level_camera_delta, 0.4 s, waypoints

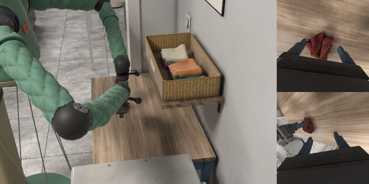R -121 961 1429, -8 82 57, 11 57 -81, 71. L -114 1029 1650, 0 100 0, 14 0 -99, 104. Base. Camera 1871, -2 52 86, 100 3 0

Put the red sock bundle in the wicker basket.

R500500500 L500542500500500500500 B500500500
